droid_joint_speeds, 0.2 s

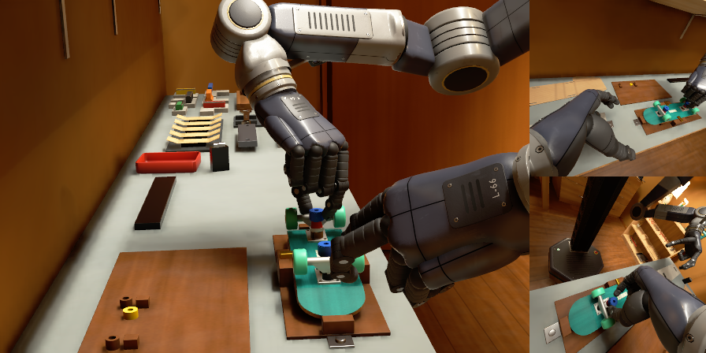R joints 25 63 -58 53 83 -112 -110, 496 -162 63, 0 -1 -100, -74 68 0, 11, tips 15 28 124, 16 62 125, 7 45 63, -10 43 55, -22 42 51. L joints -96 5 122 126 43 -90 11, 407 152 120, 10 -70 -70, -99 -14 0, 91, tips 15 6 124, 24 -100 125, 6 -101 125, -10 -40 66, -21 -39 59. Torso joints 559. Base. Camera 459 705 331, 11 -96 -26, -99 -11 -3

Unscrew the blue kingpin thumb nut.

[0.65, -0.49, 0.23, 0.96, -0.15, 0.74, 1.86, 0.88, 0.000, 0.000, 0.000, 0.000, 0.000, 0.000, 0.000, 0.000, 0.000, 0.000, 0.000, 0.000, 0.000, 0.000, 0.000, 0.00, -0.05, -0.01, 0.01, 0.02, 0.00, 0.05, 0.05, 0.000, 0.000, 0.000, 0.000, 0.000, 0.000, 0.000, 0.000, 0.000, 0.000, 0.000, 0.000, 0.000, 0.000, 0.000, -0.008, 0.000, 0.000, 0.00]
